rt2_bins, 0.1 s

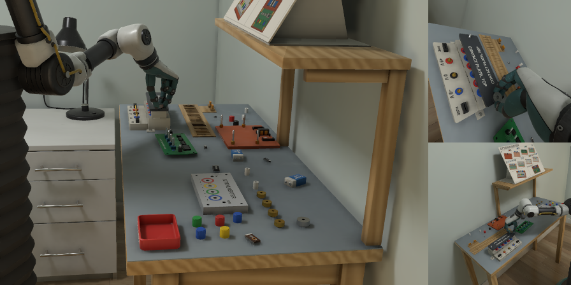R 516 -292 79, 0 0 -100, 94 -35 0, 14, tips 8 32 123, 23 60 125, 7 61 125, -10 43 56, -22 42 51. Base. Camera -916 -978 474, 90 32 -31, 35 -94 4

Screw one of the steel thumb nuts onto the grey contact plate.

0 127 128 128 128 128 97 255 130 128 128 128 128 128 128 127 128 128 128 128 128 128 128 128 128 128
